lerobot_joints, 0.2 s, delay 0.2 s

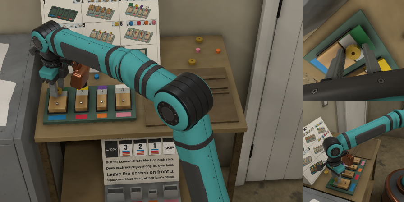R joints -26 13 88 0 78 158, 719 319 51, 0 0 -100, 74 -68 0, 34. Camera -591 485 1211, 68 -26 -69, -37 -93 -1
{"j1.pos": -25.9, "j2.pos": 13.5, "j3.pos": 88.4, "j4.pos": 0.0, "j5.pos": 77.9, "j6.pos": 158.5, "grip.pos": 31}

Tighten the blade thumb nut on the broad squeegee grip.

{"j1.pos": -25.9, "j2.pos": 13.5, "j3.pos": 88.4, "j4.pos": -0.1, "j5.pos": 78.0, "j6.pos": 134.1, "grip.pos": 31}
